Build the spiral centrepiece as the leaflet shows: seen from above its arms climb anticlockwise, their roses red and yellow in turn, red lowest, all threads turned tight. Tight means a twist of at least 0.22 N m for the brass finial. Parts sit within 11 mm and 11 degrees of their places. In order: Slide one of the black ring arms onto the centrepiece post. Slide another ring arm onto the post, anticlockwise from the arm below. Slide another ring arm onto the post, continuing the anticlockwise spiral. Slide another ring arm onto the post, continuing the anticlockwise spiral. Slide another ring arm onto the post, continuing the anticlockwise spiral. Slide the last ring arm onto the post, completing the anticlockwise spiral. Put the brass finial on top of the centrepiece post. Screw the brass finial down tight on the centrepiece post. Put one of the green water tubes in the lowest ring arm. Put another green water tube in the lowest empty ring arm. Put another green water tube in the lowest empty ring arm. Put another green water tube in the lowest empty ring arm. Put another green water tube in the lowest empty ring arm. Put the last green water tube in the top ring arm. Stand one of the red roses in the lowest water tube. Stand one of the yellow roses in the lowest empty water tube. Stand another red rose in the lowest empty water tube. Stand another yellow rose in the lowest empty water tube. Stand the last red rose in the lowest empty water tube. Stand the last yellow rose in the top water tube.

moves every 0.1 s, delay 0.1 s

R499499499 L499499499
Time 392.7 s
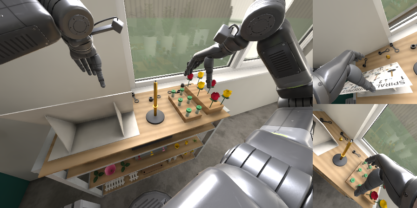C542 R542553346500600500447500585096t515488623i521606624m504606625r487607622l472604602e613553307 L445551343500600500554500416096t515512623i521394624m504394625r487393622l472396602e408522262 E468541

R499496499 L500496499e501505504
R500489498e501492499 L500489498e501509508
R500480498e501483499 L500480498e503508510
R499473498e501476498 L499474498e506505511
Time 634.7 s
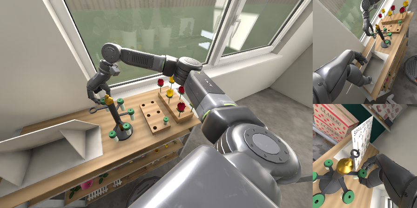C547 R436590340499600496410498457026t516526625i524568626m506565624r490543556l478542551e532556347 L393547252500600500484500401047t515484624i524423625m506422625r490460566l479461559e378546168 E465547

Ri500506500m500513502r500499503l501498505
Rm500513501r500498506l500499504
Rm500502500r500500504l500499503
Ri500499500m500497500l500500502
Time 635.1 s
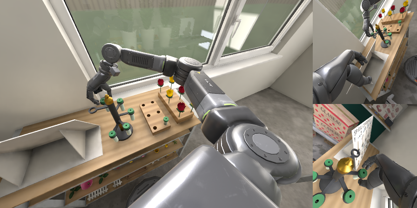C547 R436590340500600496410498457042t516519625i524575626m506578625r490542560l479540555e532556347 L393547252500600500484500401047t515484624i524423625m506422625r490460566l479461559e378546168 E465547

Rr500500502
R502495500r500500502l500500502
R501488500r500500502
R506482503500499500500r500500502l500500502
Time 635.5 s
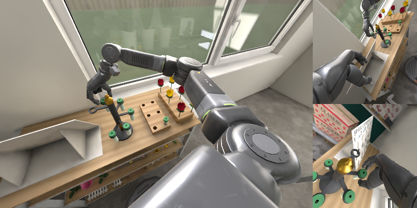C547 R436590340500600496410498457041t516519625i524574626m506575625r490541563l478540557e532556347 L393547252500600500484500401047t515484624i524423625m506422625r490460566l479461559e378546168 E465547

R513480507
R526486515500497500500t499498500i500503500m500503500r500499501
R539495522500495500500r500499501
R549504526501494500500l501499501e538505501
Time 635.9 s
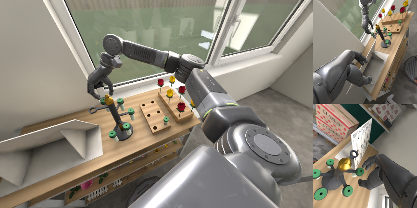C547 R441583343500600496411498455041t515518625i524575626m506575625r490541565l478540559e535554347 L394547252500600500484500401047t515484624i524423625m506422625r490460566l479461559e378546169 E465547

R554509525501494500500e540504500
R555509520501493500500e543505497
R556512513500493500500e543509495
R557510506501493500500e546507492
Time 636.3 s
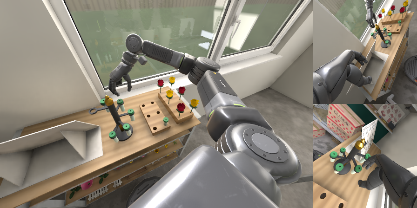C547 R461587353500600497415498447045t515517625i524577626m506578625r490540566l479539560e551557347 L393548252500600500484500401047t515484624i524423625m506422625r490460566l479461559e378546168 E465547

R558511499501493499500e547505489
R557510491501492499500
R556511485500493499500
R554510478500493500500
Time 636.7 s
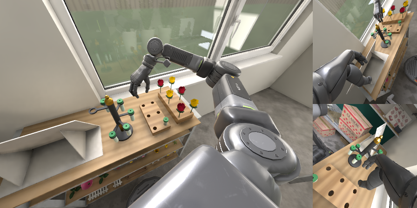C547 R484592354500600499421499439045t515517625i524577626m506578625r490540566l479539560e570559343 L393548252500600500484500401047t515484624i524423625m506422625r490460566l479461559e378546168 E465547

R551509473500493500500
R546514470500494500500
R541523470500495499500
R531533476500496499500
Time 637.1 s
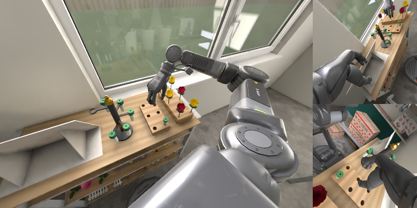C547 R505596344499600500427499432045t515517625i524577626m506578625r490540566l479539560e589559333 L393548252500600500484500401047t515484624i524423625m506422625r490460566l479461559e377546168 E465547

R519542485500497500500
R509541493
R503531498
R500517501
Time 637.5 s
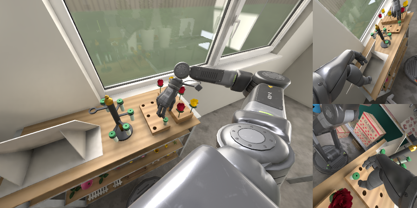C547 R514612337500600500430500429045t515517625i524577626m506578625r490540566l479539560e598560326 L393548252500600500484500401047t515484624i524423625m506422625r490460566l479461559e377546168 E465547

R499507501
R499501500
hold
hold
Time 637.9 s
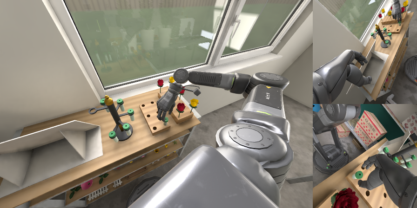C547 R514617337500600500430500429045t515517625i524577626m506578625r490540566l479539560e598561326 L393548252500600500484500401047t515484624i524423625m506422625r490460566l479461559e377546168 E465547

hold
hold
R499499501
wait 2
R499500500
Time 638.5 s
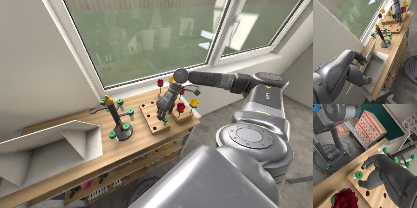C547 R514616337500600500430500429045t515517625i524577626m506578625r490540566l479539560e598561326 L393548252500600500484500401047t515484624i524423625m506422625r490460566l479461559e377546168 E465547

hold
hold
R500503500
R501507500
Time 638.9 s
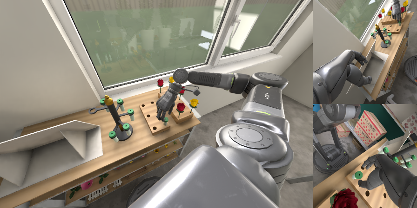C547 R514617337500600500430500429045t515517625i524577626m506578625r490540566l479539560e598561326 L393548252500600500484500401047t515484624i524423625m506422625r490460566l479461559e377546168 E465547

R501512500
R501515500t500505500i500496500m500497500
R500514500t500507500i500494500m500495500
R500510500t500507500i500494500m500495500
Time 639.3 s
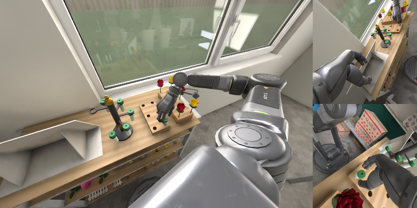C547 R514622337500600500430500429042t515519625i524575626m506576625r490540566l479539560e598562326 L393548252500600500484500401047t515484624i524423625m506422625r490460566l479461559e377546168 E465547

R500505500t500507500i500494500m500495500
Rt500506500i500493500m500495500
Rt500506500i500493500m500495500
Rt500506500i500493500m500495500
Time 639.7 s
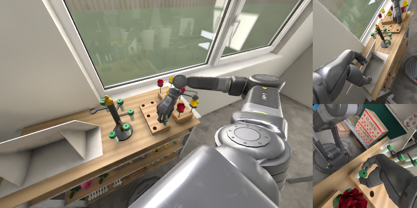C547 R514624337500600500430500429026t515527625i524567626m506570625r490540566l479539560e598562327 L393548252500600500484500401047t515484624i524423625m506422625r490460566l479461559e377546168 E465547

Rt500501499i500499499m500495500
Rm500495500
R500500500t501508498i499494499m500499499
Rt501513497i499492499m500498499r500500497l500500498
